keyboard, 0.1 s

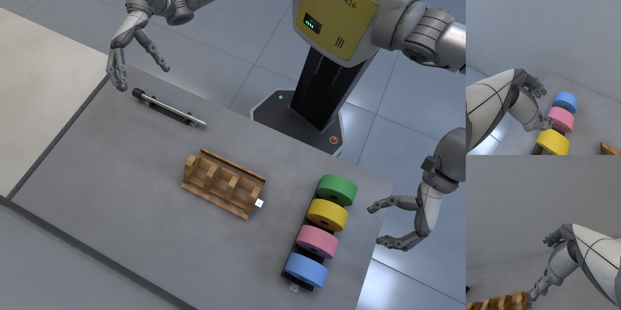R -212 610 462, 35 67 -65, -78 -19 -60, 104, tips 9 -10 133, 25 112 135, 7 113 135, -11 113 131. L 347 700 115, -64 77 -3, -26 -18 95, 54, tips 13 -18 134, 25 -87 136, 6 -89 135, -11 -91 131. Base. Camera 1734, 1 92 38, 100 -1 0

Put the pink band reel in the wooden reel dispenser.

L> a5 f8 s3 k1 e4 l1 z7
